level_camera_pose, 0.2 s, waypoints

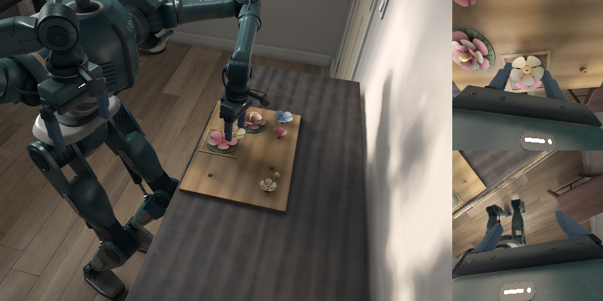R -256 500 611, 0 100 0, -49 0 -87, 110. L 67 757 941, 1 100 -1, -53 0 -85, 64. Base. Camera 832, 4 67 75, 100 -5 0
R436625403500600500451500413110 L517689485501600499447500415064 B500500500

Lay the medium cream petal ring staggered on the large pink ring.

L510690488500600499448500415063
